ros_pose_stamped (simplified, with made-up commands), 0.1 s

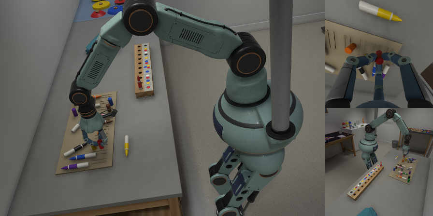R 555 23 858, 0 0 -100, 21 98 0, 13, tips 0 -14 146, 13 8 146, -12 7 146. Base. Camera 242 904 1720, 4 -77 -64, -99 6 -13
pose: {position: {x: 0.5547, y: 0.0230, z: 0.8578}, orientation: {x: 0.107, y: 0.994, z: 0.000, w: 0.002}}
gripper: {position: 0.0125}
thumb: {thumb_x: 0.0000, thumb_y: -0.0139, thumb_z: 0.1456}
index: {index_x: 0.0133, index_y: 0.0081, index_z: 0.1459}
middle: {middle_x: -0.0116, middle_y: 0.0067, middle_z: 0.1458}
base: {forward: 0.0000, left: 0.0000, turn_left: 0.000}

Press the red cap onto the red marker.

pose: {position: {x: 0.5372, y: -0.0196, z: 0.8857}, orientation: {x: 0.155, y: 0.988, z: -0.001, w: 0.000}}
gripper: {position: 0.0170}
thumb: {thumb_x: 0.0000, thumb_y: 0.0099, thumb_z: 0.1306}
index: {index_x: -0.0162, index_y: -0.0098, index_z: 0.1225}
middle: {middle_x: 0.0182, middle_y: -0.0101, middle_z: 0.1219}
base: {forward: 0.0000, left: -0.0002, turn_left: 0.000}
